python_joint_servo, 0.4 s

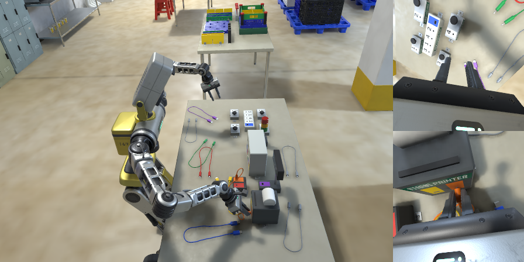R joints 80 61 -102 104 -135 48 63, 535 -296 48, 60 0 -80, 0 -100 0, 13. L joints 32 106 -23 115 -80 74 -61, 375 439 239, 34 0 -94, -93 -17 -33, 34. Torso joints 392. Base. Camera 442 -1187 1208, -10 79 -60, 99 8 -7
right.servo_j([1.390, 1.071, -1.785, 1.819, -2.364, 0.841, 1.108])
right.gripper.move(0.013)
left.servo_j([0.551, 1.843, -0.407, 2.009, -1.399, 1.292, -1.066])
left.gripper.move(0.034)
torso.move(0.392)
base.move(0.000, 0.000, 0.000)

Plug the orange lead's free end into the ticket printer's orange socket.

right.servo_j([1.389, 1.039, -1.776, 1.762, -2.362, 0.818, 1.094])
right.gripper.move(0.000)
left.servo_j([0.539, 1.829, -0.391, 2.002, -1.407, 1.303, -1.064])
